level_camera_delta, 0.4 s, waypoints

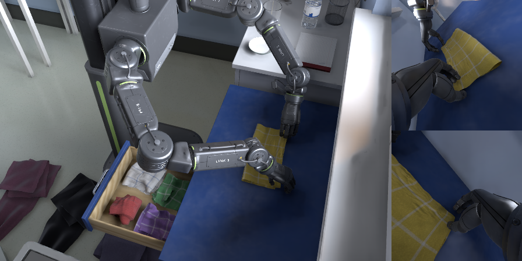R 243 1091 675, 1 100 0, 99 -1 -12, 29, tips 13 18 105, 18 60 105, 3 60 105, -11 60 102, -23 63 91. L 289 1089 901, 0 100 2, 26 -2 97, 30, tips 13 -18 105, 18 -61 105, 3 -61 106, -11 -61 102, -23 -62 92. Base. Camera 1217, -2 77 64, 100 3 0

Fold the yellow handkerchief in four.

R514499496500500496499t500500500m500500500r500500500l500500500 L510499520504499499499t500500500i500500500m500499500r500501500l500501500 B500500500
